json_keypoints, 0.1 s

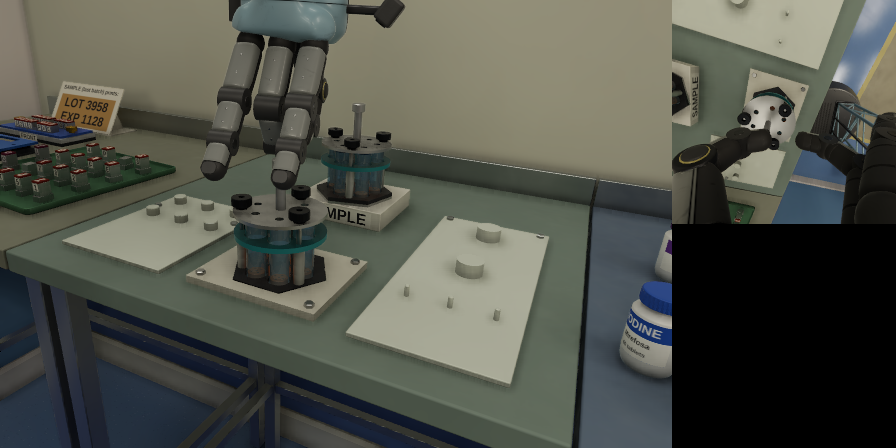R 384 -311 167, 0 1 -100, -100 1 0, 27, tips 0 -27 157, 30 120 161, 0 24 160, -30 121 160. Camera -119 -462 295, 91 18 -37, 21 -98 4
{"arm": {"points": [384.1, -311.5, 286.9, 407.4, -311.2, 166.8, 360.0, -310.6, 166.9], "thumb": [0.0, -26.8, 157.3], "index": [30.3, 119.6, 161.4], "middle": [0.0, 24.0, 159.7], "ring": [-30.3, 121.0, 160.3]}}

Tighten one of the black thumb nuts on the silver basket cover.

{"arm": {"points": [382.7, -320.0, 255.7, 406.0, -318.6, 135.6, 358.6, -320.2, 135.8], "thumb": [0.0, -26.7, 157.4], "index": [30.3, 124.6, 157.4], "middle": [0.0, 23.4, 159.5], "ring": [-30.3, 124.1, 156.7]}}
